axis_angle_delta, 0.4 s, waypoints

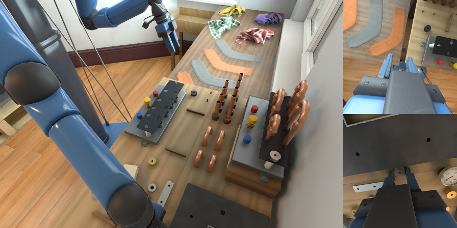R 640 -409 18, 17 0 -99, 0 -100 0, 34. L 387 280 149, 37 0 -93, 0 -100 0, 40. Base. Camera 736 -473 628, -30 59 -75, 91 42 -3

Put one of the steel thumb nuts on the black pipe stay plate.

right position: 0.0 0.0 0.0; gripper: 0.0
left position: 0.0 0.0 0.0
base: 0.0 0.0 0.0
